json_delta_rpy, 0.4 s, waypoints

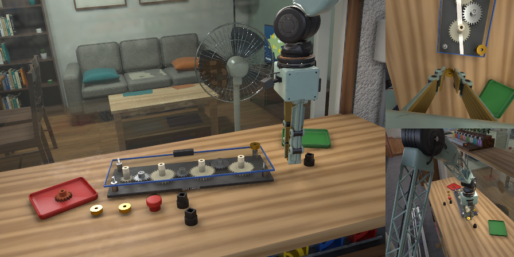R 565 354 62, 0 0 -100, 97 -23 0, 27. Base. Camera -226 816 495, 91 -22 -36, -26 -96 -7

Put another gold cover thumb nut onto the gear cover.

{"arm": {"position": {"x": -2.4, "y": 23.3, "z": 29.3}, "rotation": {"roll": 0.0, "pitch": 0.0, "yaw": 36.0}, "grip": 0.00}, "base": {"forward": 0.0, "left": -0.1, "turn_left": 0.0}}
